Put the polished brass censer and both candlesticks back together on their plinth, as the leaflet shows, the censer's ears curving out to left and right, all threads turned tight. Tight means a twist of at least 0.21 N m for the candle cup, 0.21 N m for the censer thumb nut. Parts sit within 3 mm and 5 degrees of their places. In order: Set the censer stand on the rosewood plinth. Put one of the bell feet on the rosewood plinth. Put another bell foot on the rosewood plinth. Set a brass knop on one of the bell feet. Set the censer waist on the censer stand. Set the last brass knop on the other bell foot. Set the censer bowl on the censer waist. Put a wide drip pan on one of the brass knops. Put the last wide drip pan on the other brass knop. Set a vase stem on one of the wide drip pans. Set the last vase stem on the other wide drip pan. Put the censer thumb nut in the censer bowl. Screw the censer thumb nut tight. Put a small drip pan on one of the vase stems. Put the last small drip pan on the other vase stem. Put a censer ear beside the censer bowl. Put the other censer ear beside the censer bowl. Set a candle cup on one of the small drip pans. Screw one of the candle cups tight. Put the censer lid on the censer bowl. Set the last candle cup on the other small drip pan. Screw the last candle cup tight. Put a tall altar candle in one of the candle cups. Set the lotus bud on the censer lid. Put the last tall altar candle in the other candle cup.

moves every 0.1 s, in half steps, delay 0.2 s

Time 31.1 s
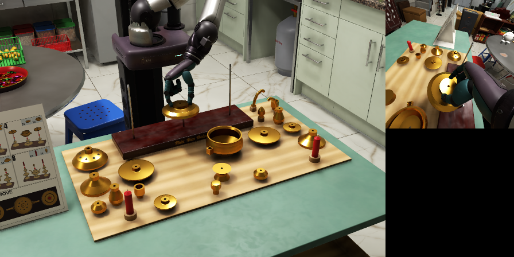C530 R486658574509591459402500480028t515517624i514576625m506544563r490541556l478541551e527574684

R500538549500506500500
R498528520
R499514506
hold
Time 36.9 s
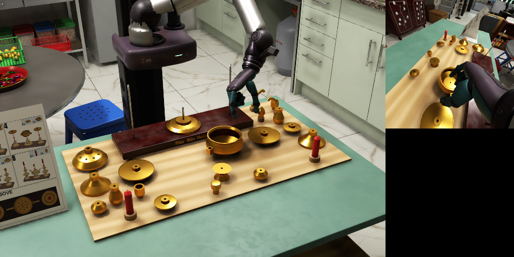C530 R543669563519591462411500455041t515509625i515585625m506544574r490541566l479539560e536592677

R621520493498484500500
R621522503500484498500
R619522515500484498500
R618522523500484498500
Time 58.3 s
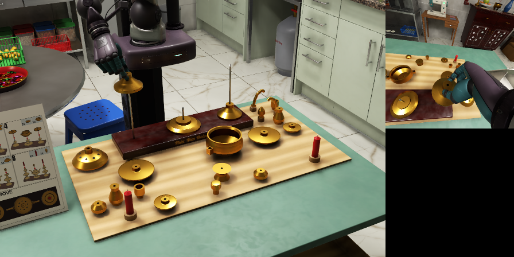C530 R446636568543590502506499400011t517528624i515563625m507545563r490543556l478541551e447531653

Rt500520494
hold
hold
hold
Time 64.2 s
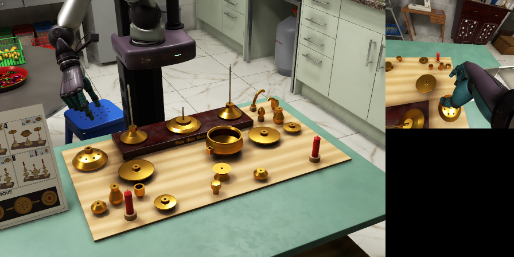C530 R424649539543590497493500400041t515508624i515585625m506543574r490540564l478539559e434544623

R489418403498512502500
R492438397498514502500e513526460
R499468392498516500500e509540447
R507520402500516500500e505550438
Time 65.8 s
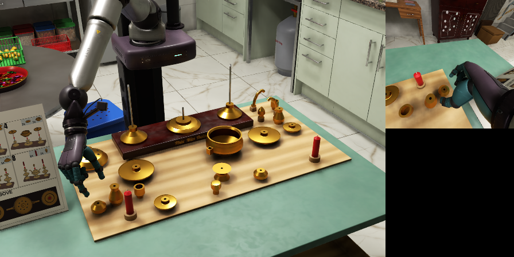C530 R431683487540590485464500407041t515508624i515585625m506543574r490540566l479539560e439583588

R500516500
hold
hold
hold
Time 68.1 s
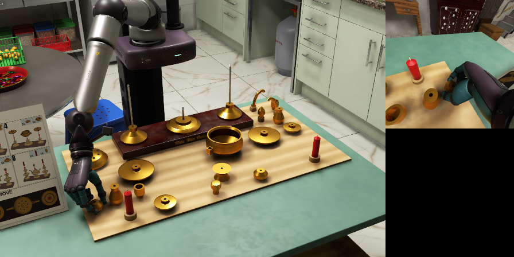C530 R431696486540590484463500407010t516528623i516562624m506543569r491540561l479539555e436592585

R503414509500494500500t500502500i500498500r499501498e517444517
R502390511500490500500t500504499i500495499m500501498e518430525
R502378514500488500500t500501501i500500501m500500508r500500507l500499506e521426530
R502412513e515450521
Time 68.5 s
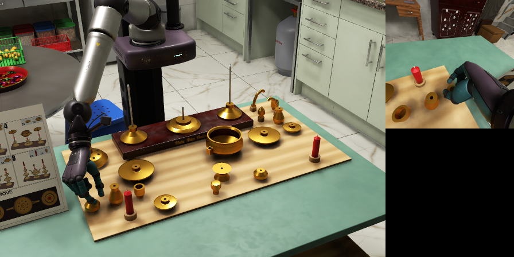C530 R431686487540590485465500406008t515529623i516562624m507543566r490540559l479540553e438587587

R501456508t500501501i500500501
Rt500503501i500498501
R500498502500498500500t500504500i500497500
Rt499505500i500496500
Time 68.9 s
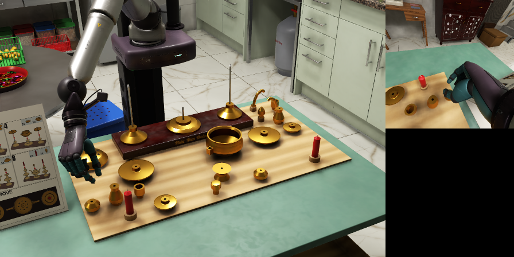C530 R432672488541590487470500405006t515531624i516561625m507543574r490540566l479539559e440577591

Rt499505500i500495500
Rt500505500
Rt500504500i500495500
Rt500505500i500495500
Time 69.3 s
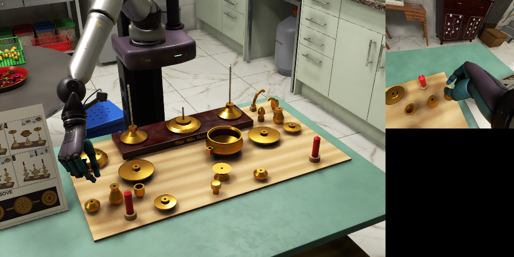C530 R432672488541590487470500405000t515537625i516556626m507543574r490540566l479539559e440577591

R500478502t500505500i501495500
R502450502t500502500
R502414502t501507497i502491497m500500499r500500499l500500499
R502388502t501505498i501493498m500500497r500500497l500500497
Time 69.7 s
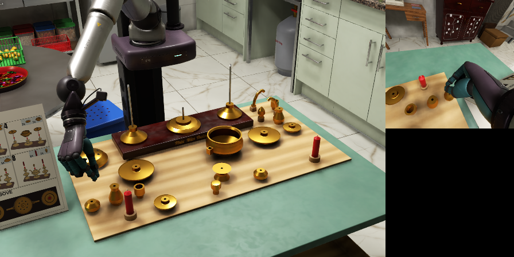C530 R432669488541590487470500405000t515540625i517553626m507543574r490540566l479539559e441575592

R500374502e529450530
R500368502m500500497r500500497e525452531
R501368504m500500497r499501498l500501498e521456530
R501370504i501496498e519462528
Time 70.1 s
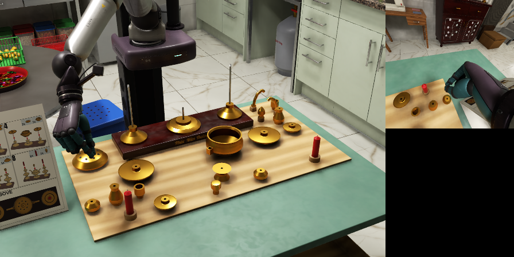C530 R432648488541590487470499405000t515540624i517551626m507543571r491540563l479539557e446566597

R500388502r500501499
R500414502t500505498
R500446502t500504499i500501500m500500501r500500501l501500501
Rt500504499m500500503r500499502l501499502
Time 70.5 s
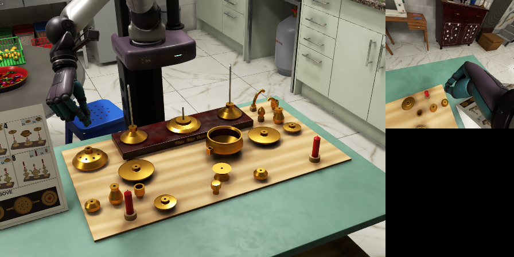C530 R432628488540591487470500405000t515539625i517549625m507543569r490541561l478540555e449560602

Ri500501500r500499503
Rt500504499i500501500m500500503l500499502
Rr500500502
Ri500502500l500500501
Rm500500501l500500501
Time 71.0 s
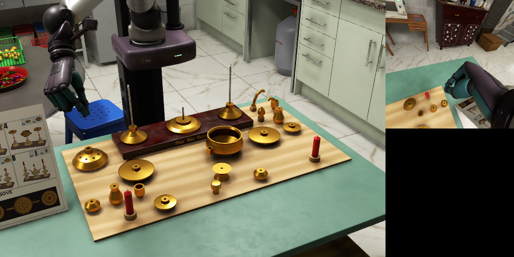C530 R432625488541590487470500405000t515538625i518550625m507543573r490540565l479539558e449560602

hold
Rt500503499
hold
R502496502
R502492500496498501500t500504499
R507486497492496501500i500501500
R509480494487492502500
R510472490484490501500e499496504
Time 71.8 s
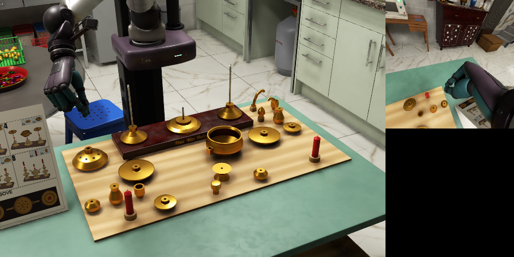C530 R432624488540590486471498404000t515539625i518550625m507543573r490540565l479539559e449559602

R512466488479490502500t500503499i500502500e501494504
R513460484475488504500e501492506
R513452482471488505500e498490510
R509444481466488508500e496488511
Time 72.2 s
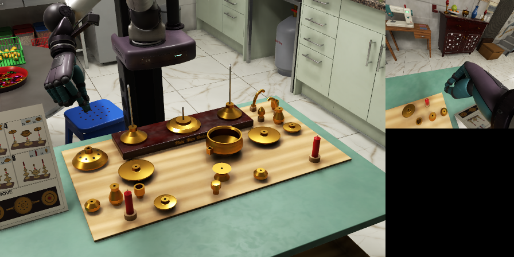C530 R434619485540589478478486403000t515539625i518550625m507543573r490540565l479539559e449558604

R505438481464490510500i500501500e498486514
R503434480461492511500t500504499e498486514
R497430481459496513500e497486516
R491428482458500517500e497484518
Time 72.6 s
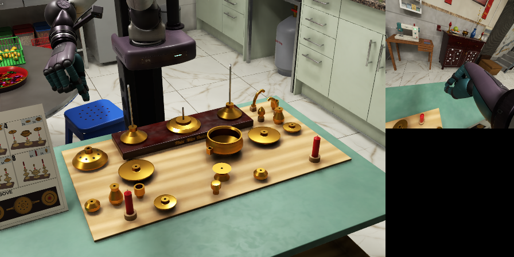C530 R435608481537585462486465408000t515539625i518550625m507543573r490540565l479539559e449556606

R484426487460506519500t500503499e497482520
R479428490462510520500i500502500e497482520
R473430493466512522500
R466438496470516523500
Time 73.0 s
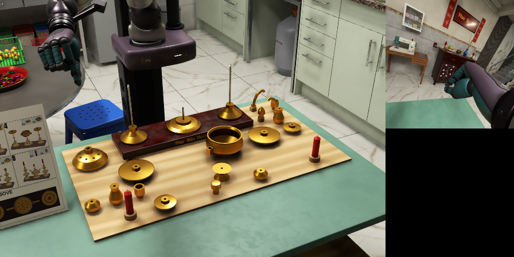C530 R433595477527576441489442420000t515539625i518550625m507543573r490540565l479539559e448552610

R462444499475520524500t500504499e499484518
R457456503482526523500i499501500e497484518
R452468506490528523500e495486517
R450486507500530522500i500501500e496492511
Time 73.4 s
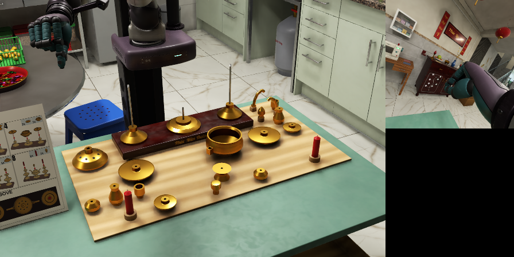C530 R425585475509568427490428431000t515539625i518550625m507543573r490540565l479539559e448549613

R452508506511532520500t500503499e495498505
R459534505524532516500i500502500e496504497
R470562507537528509500
R486586510548520502500e496518479
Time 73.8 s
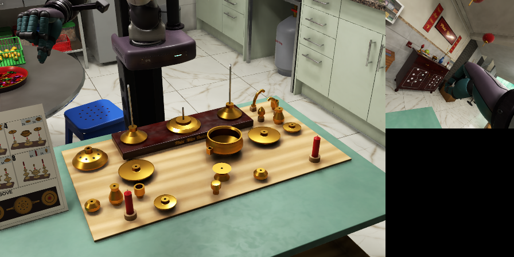C530 R416585476487571431485430431000t514539625i518550625m507543573r490540565l479539559e446548614

R504598513553512497500t500504499i500501500e495522473
R522600516554504493500e493526470
R535594520551498489500m500500499e491526470
R543586524547494488500t500503499e491528472
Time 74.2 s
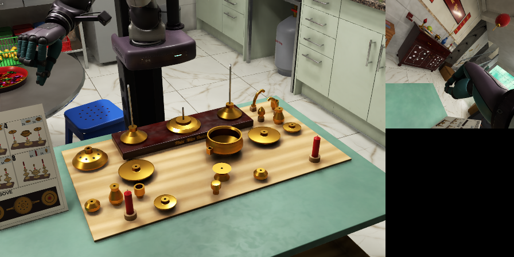C530 R415603478482589457478454414000t514539625i518550625m507543573r490540565l479539559e445552610

R548574527543490485500i500502500e492526474
R548562527539488487500e492524476
R546550526535486486500e494522479
R543540524529486487500t500504499i500501500
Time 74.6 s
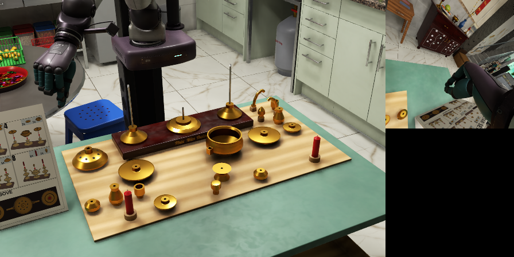C530 R422616483490597480479478405000t514538625i518550625m507543572r490540565l479539559e444555607

R537530521522488490500r500500499l500500499
R527520517516490491500
R518512511511492494500
R509506508i500502500
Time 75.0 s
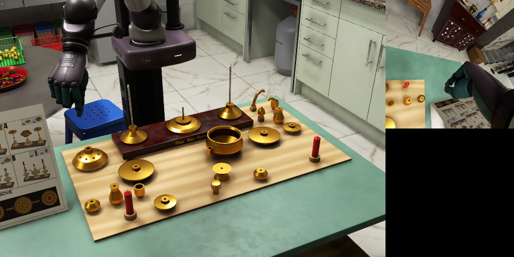C530 R430624487498600496486496401000t514539625i518550625m507543572r490540565l478539558e443558604

hold
hold
Rt501503499
Rr500500501
hold
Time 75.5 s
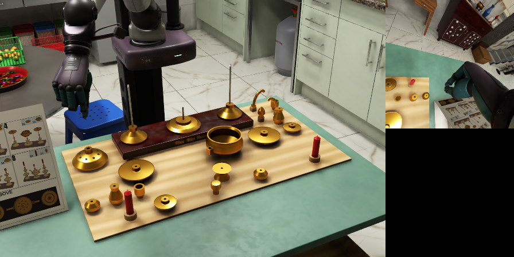C530 R432625488500600500489500401000t514539625i518550625m507543572r490540564l478539558e442559603

Ri500501500
Rt500504499r499500500
Rr500500499
hold
Rt500503499
Ri500502500
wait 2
R497520504497512495500
R493546503494522491500t500493500i499512502r500500501l501500501
R493568505492530488500t500477501i497531504m500500501
R491576505490534486500t500469500i497538501m500500502r500500502l500500502
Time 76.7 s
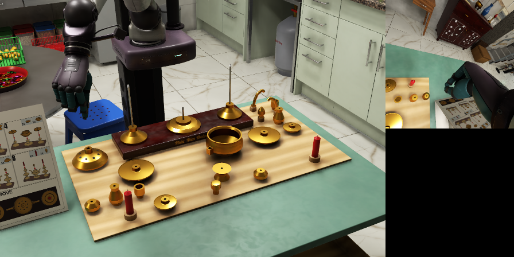C530 R432629488502600499483499401000t514538624i518551625m507543572r490540564l478539558e443559603

R491580505488538486500t500474499i498528499
R491580505488538486500i499515497
R491582506488538486500t500495499i500505497
R491582506491538484500i500502498
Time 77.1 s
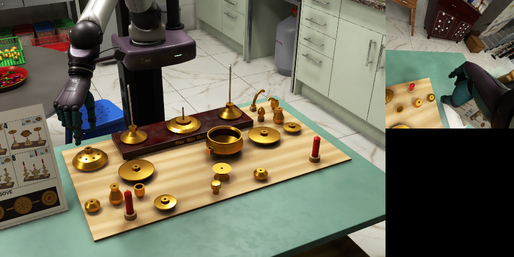C530 R430643488510599491461496408041t515508624i515584627m507543574r490540566l478539560e447561601

R491582505491538484500
R491582505490538486500t500501501
R493582505488538486500
R493582505488538486500i500499500
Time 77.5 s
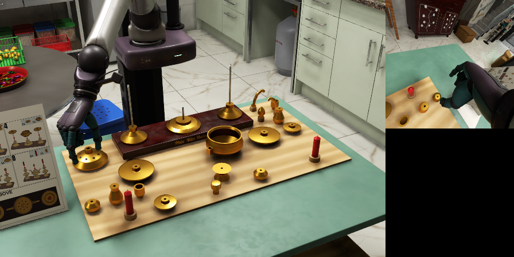C530 R429658488517597482440495420043t514507624i515586625m507543574r490540566l478539560e454566597

R491582505488538486500t501501500
R491582505488538486500
R493582507490538486500
R495580505490536486500
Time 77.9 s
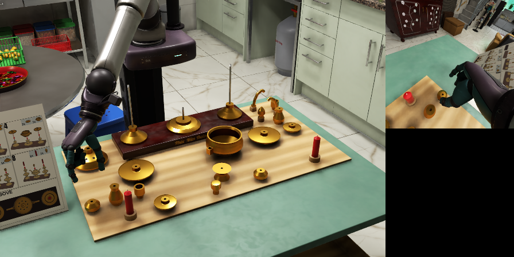C530 R428673488520594471423497436042t515508625i515586625m507543574r490540566l478539560e463576591

R495568503492526490500
R497556504495514495500
R497534504498506498500
hold
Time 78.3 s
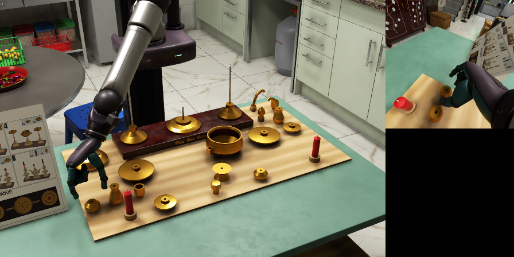C530 R427686488520591463413500451041t515508625i515586625m507543574r490540566l478539560e469587587

hold
hold
R500516502t500503500i500495500
R500534502
R499544504t500503500
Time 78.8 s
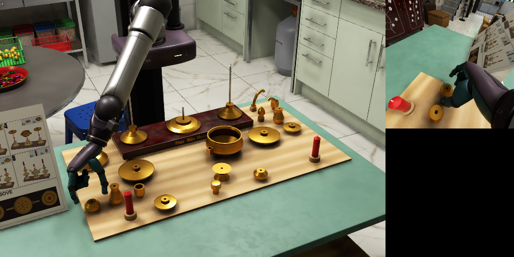C530 R427688489521591463413500452041t515508625i515586625m507543574r490540566l478539560e470589587

R499538504t500503500i500495500
R499524504t500503500i500495500
Rt500503500i500495500
Rt500504500i500495500
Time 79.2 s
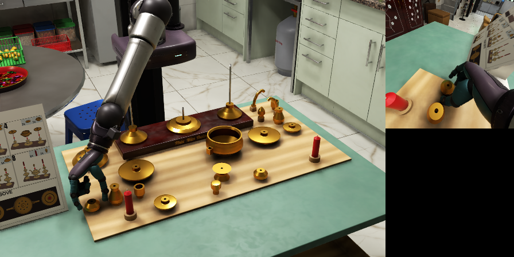C530 R427695489520591463413500452035t515512625i515579626m507543574r490540566l478539560e470594585

Rt500504500i500495500
Rt500504500i500495500
Rt500504500i500499500
Rt500505500
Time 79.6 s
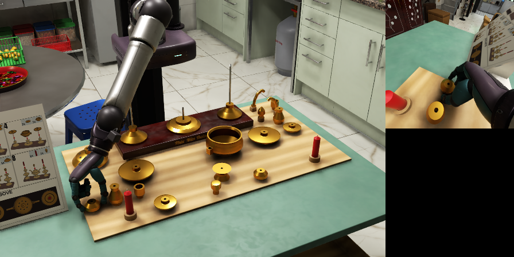C530 R427696489521591463413500452028t515515625i515574626m507543574r490540566l478539560e470594585

Rt500505500
Rt500503499i500495499
Rt500508498i501489498m500500498r500500498l501501498
Rt501512497i502484496m500500497r500500497
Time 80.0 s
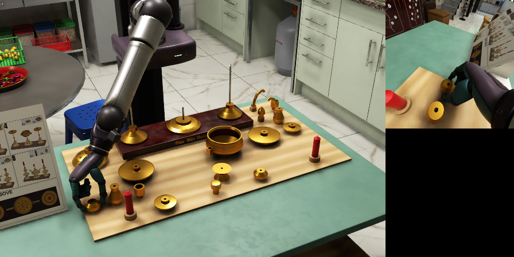C530 R427696489521591463413500451024t515520625i515573626m507543574r490540566l478539560e470594585

R500494502t501514498m500500497l501501497
R501476506i501486497m500500497r500500497l501500497
R503454515500502500500t501515497m500500497r500500497
R511434541500510500500m500500497l500500498
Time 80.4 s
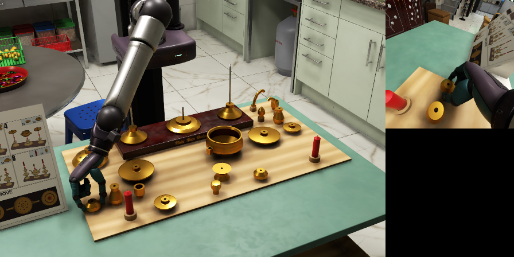C530 R427696489520591463413500452022t515520624i516570625m507543571r490540563l479540557e470594585

R516424568500516500500m500500497r500500497l500500498
R522416585500522500500
R522414591500524500500m500500497r500500497l500501498
R524412592500526500500
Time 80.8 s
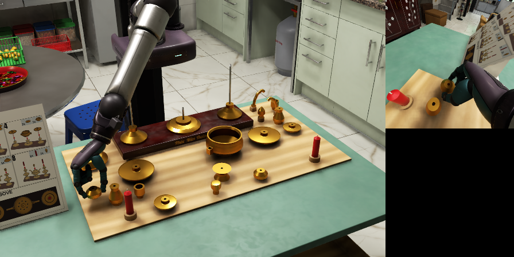C530 R429685497518591462410500457021t515521624i515571625m507543568r491540560l479540554e479582592

R522414593500526500500t500513498m500500497r499501498l500501498
R522414593500526500500
R522414593500524500500
R524412592500524500500t501514497m500501499r500501499l500501499
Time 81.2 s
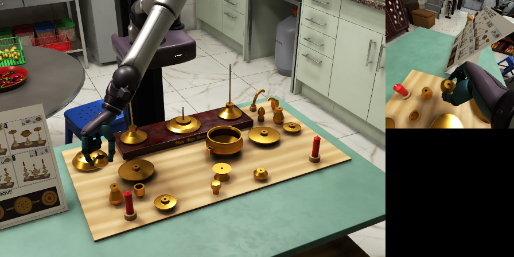C530 R433670513512590459404500471021t515521624i514570625m507543565r490540558l479541552e494572606

R522412591500524500500
R522414591500526500500
R522414593502526500500m500501499r500502499
R524416594502526500500
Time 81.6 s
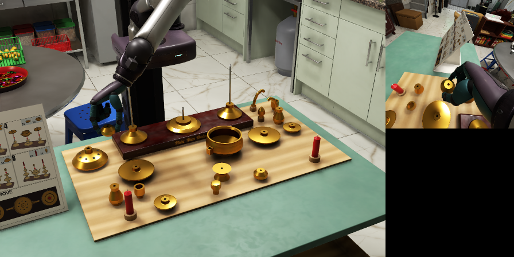C530 R437654529506590458401500486022t515520624i514570625m507544563r490541557l478542551e506565623

R524420596500526500500
R525432602500526500500
R525448610500526500500
R527466614500526500500
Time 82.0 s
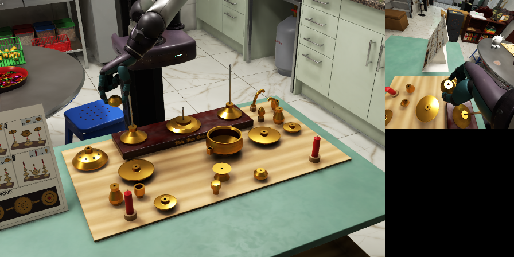C530 R441640546499590457400500501022t515520624i514570625m507545562r490543556l478542551e515562641

R525482610500524500500
R520502583502518500500
R511518551
R502520521
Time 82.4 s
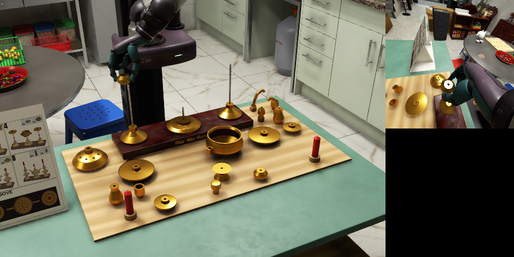C530 R446634565493590457401500516022t515520624i514570625m507545562r490543556l478542551e521564659

R499510508500502500500
R498502502t500514497
hold
hold
